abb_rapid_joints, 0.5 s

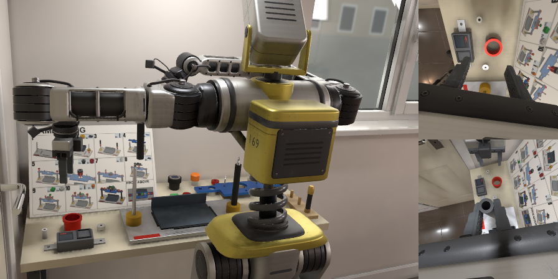R joints 99 -6 -88 89 -85 52 6, 335 249 367, 0 64 -76, 100 0 0, 20. L joints 96 88 -110 103 -93 77 -88, 355 462 191, 0 0 -100, 97 -25 0, 62. Torso joints 478. Base. Camera -772 477 668, 88 -36 -30, -35 -93 8
T_ROB_R: MoveAbsJ [98.7,-5.5,-87.8,89.2,-85.4,51.5,6.3], vmax, fine, tool0;
T_ROB_R: g_MoveTo 20.3;
T_ROB_L: MoveAbsJ [95.9,87.9,-109.6,103.5,-93.2,76.6,-88.5], vmax, fine, tool0;
T_ROB_L: g_MoveTo 61.9;
Set_torso [477.7];
Set_base [0.0,0.0,0.0];

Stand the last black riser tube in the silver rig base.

T_ROB_R: MoveAbsJ [96.9,-8.0,-89.8,87.0,-87.6,49.4,6.5], vmax, fine, tool0;
T_ROB_R: g_MoveTo 10.5;
